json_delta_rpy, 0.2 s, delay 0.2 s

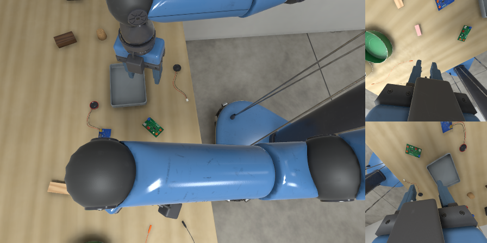R 576 -7 158, 0 0 -100, 98 -18 0, 56. L 574 261 174, 0 0 -100, -59 -81 0, 26. Camera 502 280 650, -5 -32 -95, -100 -4 7

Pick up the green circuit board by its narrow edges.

{"right": {"position": {"x": -9.7, "y": 30.0, "z": -15.2}, "rotation": {"roll": -0.2, "pitch": 0.1, "yaw": 17.8}}, "left": {"position": {"x": 1.0, "y": -6.1, "z": -3.0}, "rotation": {"roll": 0.0, "pitch": 0.0, "yaw": -10.3}}}
